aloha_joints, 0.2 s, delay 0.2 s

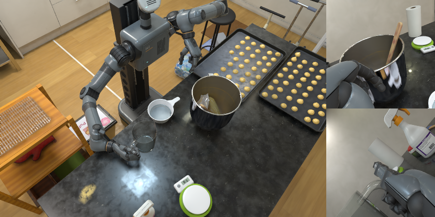R joints -12 54 36 94 128 -52 27, 528 -498 92, 42 91 2, 91 -42 0, 0, tips 67 95 79, 25 51 77, 6 50 77, -14 50 77. L joints 110 54 -58 103 -90 85 -95, 432 -79 260, 0 -34 -94, -100 1 0, 35, tips 17 -11 124, 27 -81 125, 6 -44 74, -13 -40 67. Torso joints 533. Camera 903 -769 1111, -37 41 -83, 72 69 2
[1.919, 0.943, -1.010, 1.806, -1.577, 1.492, -1.662, 0.37, 0.017, -0.011, 0.124, 0.027, -0.081, 0.125, 0.006, -0.044, 0.074, -0.013, -0.040, 0.067, -0.204, 0.946, 0.633, 1.647, 2.237, -0.910, 0.469, 0.00, 0.067, 0.095, 0.079, 0.025, 0.051, 0.077, 0.006, 0.050, 0.077, -0.014, 0.050, 0.077, 0.533]

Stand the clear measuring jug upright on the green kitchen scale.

[1.920, 0.940, -1.011, 1.804, -1.578, 1.492, -1.663, 0.37, 0.017, -0.011, 0.124, 0.027, -0.081, 0.125, 0.006, -0.044, 0.075, -0.013, -0.040, 0.067, -0.210, 0.946, 0.633, 1.654, 2.228, -0.900, 0.466, 0.00, 0.067, 0.095, 0.079, 0.025, 0.050, 0.072, 0.006, 0.049, 0.073, -0.014, 0.048, 0.073, 0.533]
